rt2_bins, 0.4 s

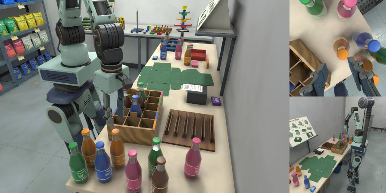R 368 -322 226, -3 2 -100, -34 -94 -1, 45. Base. Camera 617 -853 655, -22 83 -52, 97 26 0

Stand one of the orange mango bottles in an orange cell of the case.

0 131 117 122 126 124 128 171 128 128 128
